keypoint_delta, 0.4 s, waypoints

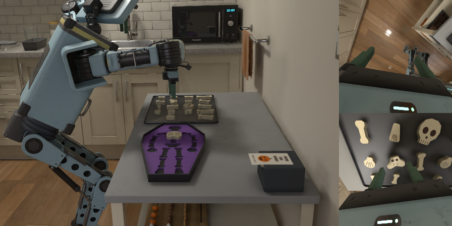R -2 500 1831, 0 100 0, 17 0 -99, 60. L -276 234 2311, 0 100 0, 32 0 -95, 110. Base. Camera 555, -1 31 95, 100 3 0

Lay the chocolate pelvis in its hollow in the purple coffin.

R500502501502501500499501500 L500500500 B500500500
